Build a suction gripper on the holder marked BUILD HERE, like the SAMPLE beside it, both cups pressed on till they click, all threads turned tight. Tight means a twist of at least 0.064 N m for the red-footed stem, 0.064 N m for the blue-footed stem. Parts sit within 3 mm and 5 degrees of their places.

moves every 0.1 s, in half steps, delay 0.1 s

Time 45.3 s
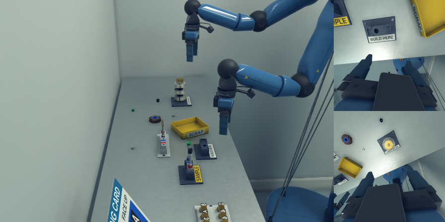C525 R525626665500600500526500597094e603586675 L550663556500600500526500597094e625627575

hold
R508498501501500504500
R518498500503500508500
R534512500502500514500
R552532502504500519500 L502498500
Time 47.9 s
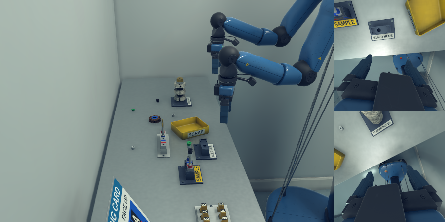C525 R555642666500600500526500597094e631605678 L550651556500600500526500597094e625616575

hold
hold
hold
hold
B502501503
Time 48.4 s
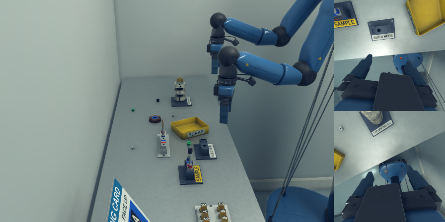C525 R555642666500600500526500597094e631605678 L550651556500600500526500597094e625616575

B506503507
B510505511
B514506515
B517508519
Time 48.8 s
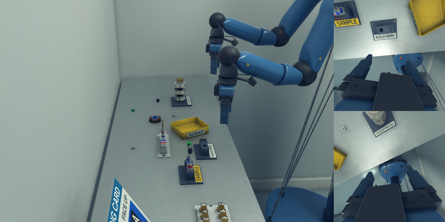C525 R552641663499600500524501597094e627605676 L550651554500600500524500597094e623616573

B520510523
B523512526
B526513529
B528514532
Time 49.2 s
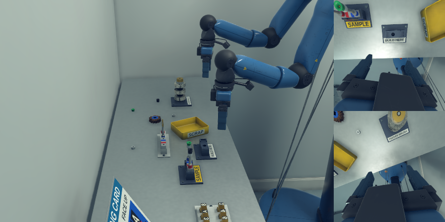C525 R540642652500600500517500598094e615605670 L545651542500600500518500598094e618616567

B529515535
B531516537
B533517539
B535517540
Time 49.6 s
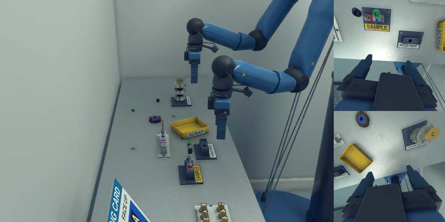C525 R524642633500600500507500600094e597605659 L541651525500600500507500600094e610616557

B535518540
B535518540
B535518541
B535517541
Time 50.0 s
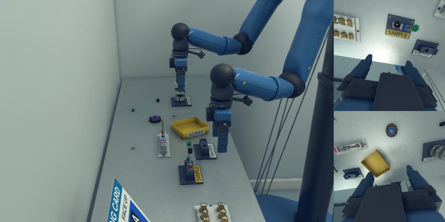C525 R508642609500600500495500600094e577605644 L538651504500600500495500600094e603616544

B534517539
B532517537
B531516536
B529515534
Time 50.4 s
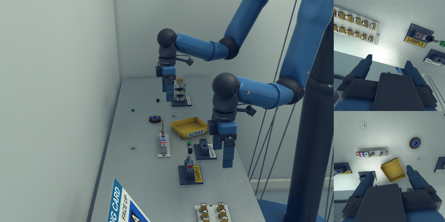C525 R495642584500600500483500598094e559605627 L538651483500600500483500599094e597616531

B527513532
B525512529
B522510525
B519509521
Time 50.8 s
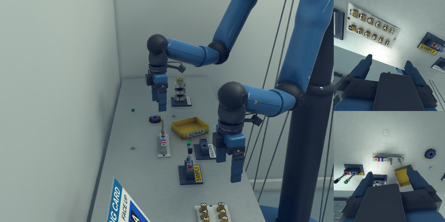C525 R488642564500600500474500597094e547605611 L539652467500600500474500597094e594616520

B515508518
B512506514
B508504510
B505502505
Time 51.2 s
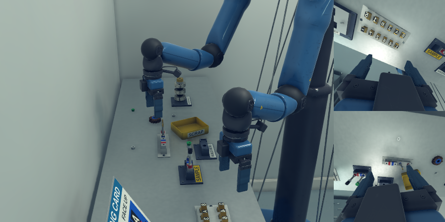C525 R484642550500600500468500595094e540605602 L541652457500600500468500595094e593616513

hold
hold
hold
hold
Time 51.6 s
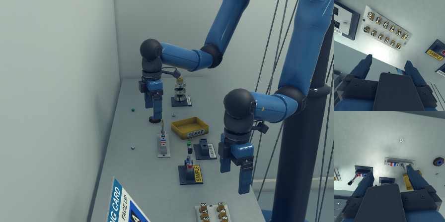C525 R483642547500600500467500594094e539605600 L541651455500600500467500594094e593616512

hold
hold
R505502505500488500460
R511508511500472500460
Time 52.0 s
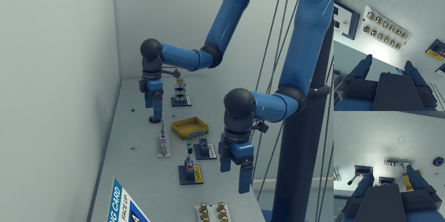C525 R483642547500600500467500594094e539605600 L542651455500600500467500594094e593616512

R516524516502452500460
R520542521502436500500
R522554521500426500460
R520558519500420500469
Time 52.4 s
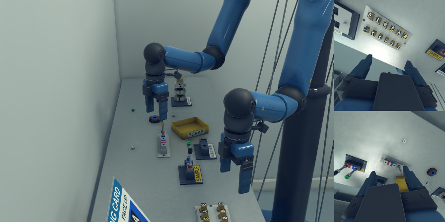C525 R486647550500600500437500578069e543608603 L542651455500600500467500594094e593616512

R518558518500420500500
R516554516500426500500
R514548514500436500500
R511538509500448500500
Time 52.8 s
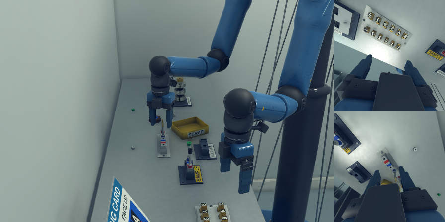C525 R491660554500600500405500530052e548612609 L541651455500600500467500594094e593616512

R507526507500464500500
R503518504500476500500
R502510502500488500500
R500502500
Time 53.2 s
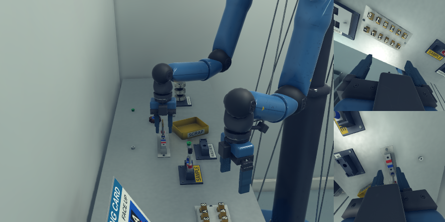C525 R492666556500600500400500500038e550613611 L542651455500600500467500594094e593616512

hold
hold
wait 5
R500512496500498500500
R497526490500496502500
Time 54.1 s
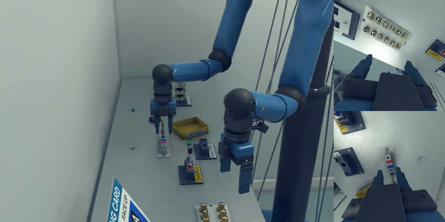C525 R492667556500600500400500499038e550613611 L541651455500600500467500594094e593616512

R498538488
R497542490500498500500
R499536494
R500524498
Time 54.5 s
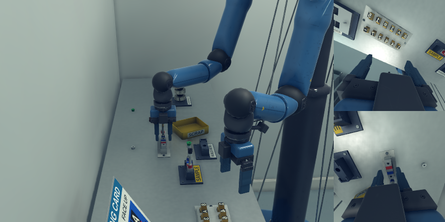C525 R492674554500600501400500497038e549612609 L542651455500600500467500594094e593616512

R500512500
hold
hold
hold
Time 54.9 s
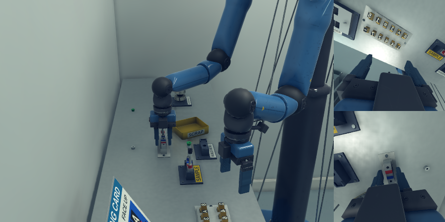C525 R491678553500600500400500497038e549612609 L542651455500600500467500594094e593616512

hold
R500500500500500500462
hold
hold
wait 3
